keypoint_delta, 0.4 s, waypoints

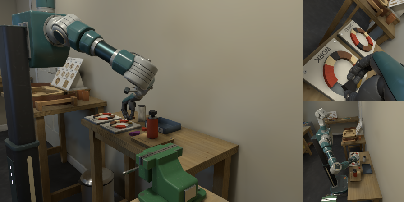R -118 360 1238, -1 100 4, -72 -4 70, 18, tips 15 29 124, 24 62 125, 6 62 125, -10 43 56, -22 42 51. Camera 432, 0 22 98, 100 -1 0

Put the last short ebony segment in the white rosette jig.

R497520502484499503504501481t500510497i499497499m500493497r500499501l501500501
